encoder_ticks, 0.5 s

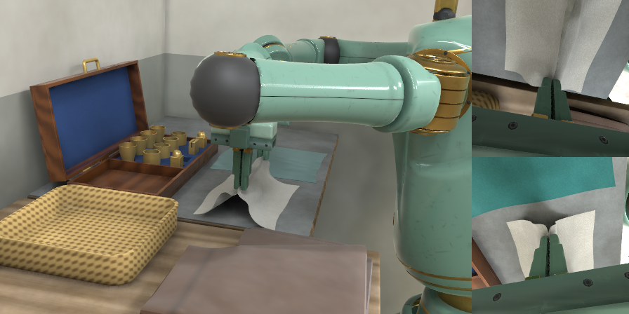R joints 102 12 -87 101 -129 113 -51, 456 13 68, -1 1 -100, -98 -21 1, 2. L joints 110 55 -95 131 124 -105 31, 414 210 70, 0 -1 -100, -98 -22 0, 2. Torso joints 201. Base. Camera 13 1074 411, 41 -86 -29, -89 -45 5
3206,2179,1060,3193,577,3338,1473,2,3297,2678,962,3540,3461,854,2403,2,201,0,0,2048

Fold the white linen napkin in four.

3262,2187,1092,3233,619,3386,1485,0,3387,2681,975,3570,3576,814,2448,0,201,0,0,2048
